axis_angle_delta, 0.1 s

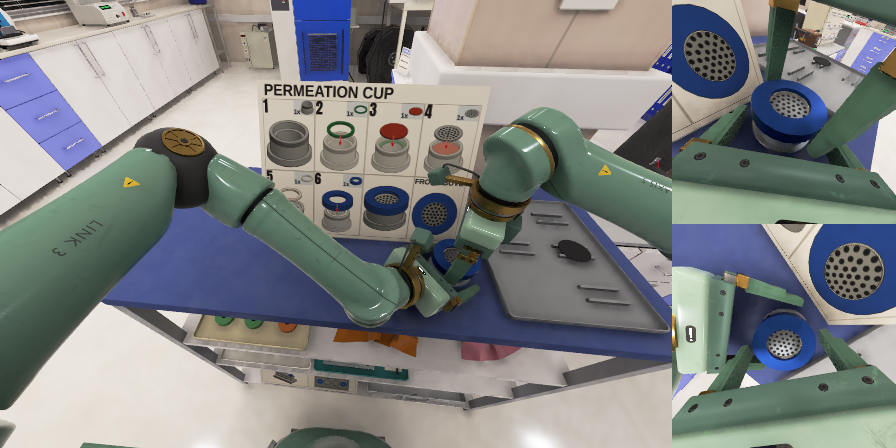R 432 -198 954, 0 1 -100, 89 -45 -1, 94. L 430 -194 916, 50 -78 -37, -84 -54 1, 98. Base. Camera 172 5 1308, 67 5 -74, 7 -100 0

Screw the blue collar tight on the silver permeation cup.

right position: 0.0 0.0 0.7
left position: -0.4 0.6 0.3; rotation: 0.08 -0.40 0.91 0.1
base: 0.0 0.0 0.0
